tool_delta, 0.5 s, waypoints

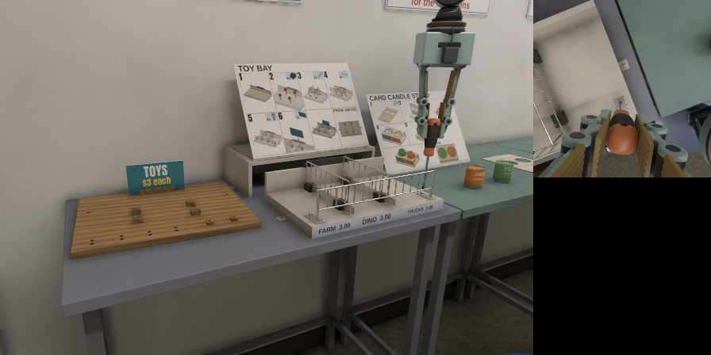R 442 193 1023, 0 100 0, 100 0 -7, 31. Base. Camera 411, 0 31 95, 100 0 0

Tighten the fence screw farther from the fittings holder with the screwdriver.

R502496500500500406491 B501500500
